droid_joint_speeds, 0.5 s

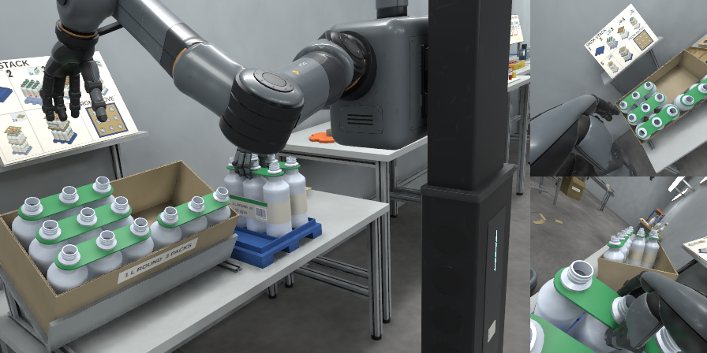R joints 47 40 -42 74 95 -71 -63, 618 -136 242, -1 7 -100, 3 100 7, 38, tips 16 18 123, 26 74 125, 6 71 124, -15 77 120. L joints -40 74 69 120 93 -84 7, 381 529 562, 0 0 -100, -100 0 0, 96, tips 17 13 122, 29 -106 123, 6 -107 125, -18 -107 121. Torso joints 658. Base. Camera -445 957 669, 65 -70 -28, -75 -66 -9

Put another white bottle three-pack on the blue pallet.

[0.03, -0.03, 0.00, -0.08, 0.01, -0.02, -0.03, 0.76, 0.000, 0.000, 0.000, 0.001, 0.002, 0.000, 0.000, 0.000, 0.000, 0.000, 0.000, 0.000, 0.00, 0.00, 0.00, 0.00, 0.00, 0.00, 0.00, 0.00, 0.000, 0.000, 0.000, 0.000, 0.000, 0.000, 0.000, 0.000, 0.000, 0.000, 0.000, 0.000, 0.000, 0.000, 0.000, 0.000]
